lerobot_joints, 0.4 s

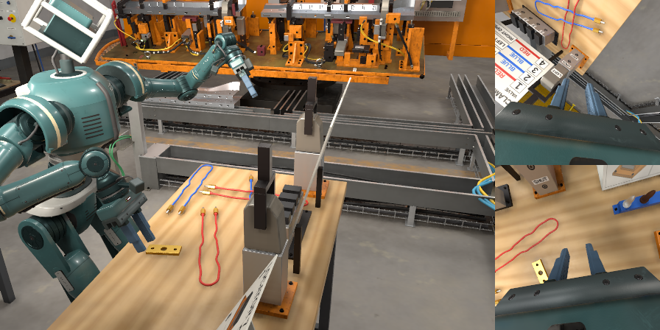R joints 31 74 -22 125 -113 85 -141, 439 -351 153, 45 0 -89, 0 -100 0, 32. L joints 44 67 -6 107 -96 94 43, 478 378 297, 57 -28 -77, -15 89 -43, 32. Torso joints 405. Base. Camera 922 -1084 739, -28 86 -43, 95 30 -2
{"right_j1.pos": 30.9, "right_j2.pos": 74.2, "right_j3.pos": -22.2, "right_j4.pos": 124.6, "right_j5.pos": -113.2, "right_j6.pos": 84.8, "right_j7.pos": -140.5, "right_grip.pos": 29, "left_j1.pos": 44.4, "left_j2.pos": 66.6, "left_j3.pos": -6.0, "left_j4.pos": 107.3, "left_j5.pos": -96.0, "left_j6.pos": 93.8, "left_j7.pos": 42.5, "left_grip.pos": 29, "t1.pos": 404.8, "forward.pos": 0.0, "left.pos": 0.0, "turn_left.pos": 0.0}

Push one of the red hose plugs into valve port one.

{"right_j1.pos": 31.0, "right_j2.pos": 74.2, "right_j3.pos": -22.1, "right_j4.pos": 124.5, "right_j5.pos": -113.1, "right_j6.pos": 84.9, "right_j7.pos": -140.6, "right_grip.pos": 29, "left_j1.pos": 54.0, "left_j2.pos": 57.8, "left_j3.pos": -28.1, "left_j4.pos": 102.0, "left_j5.pos": -90.3, "left_j6.pos": 95.1, "left_j7.pos": 45.8, "left_grip.pos": 29, "t1.pos": 404.6, "forward.pos": -0.1, "left.pos": -0.2, "turn_left.pos": 0.0}
